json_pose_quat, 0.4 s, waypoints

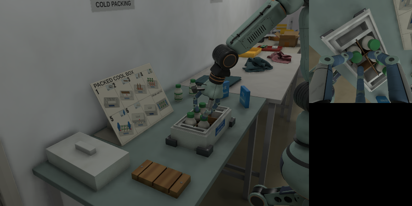R 340 151 136, 31 0 -95, 47 -87 15, 43, tips 0 -30 146, 26 14 146, -25 15 147. Base. Camera -36 1012 566, 55 -75 -38, -82 -57 -6
{"arm": {"position": [0.340, 0.151, 0.136], "rotation": [0.037, 0.955, 0.252, 0.151], "gripper": 0.043, "thumb": [0.000, -0.030, 0.146], "index": [0.026, 0.014, 0.146], "middle": [-0.025, 0.015, 0.147]}, "base": [0.000, 0.000, 0.000]}

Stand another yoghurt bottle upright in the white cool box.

{"arm": {"position": [0.443, 0.036, 0.159], "rotation": [0.048, 0.963, 0.210, 0.158], "gripper": 0.044, "index": [0.026, 0.015, 0.146], "middle": [-0.026, 0.015, 0.147]}}
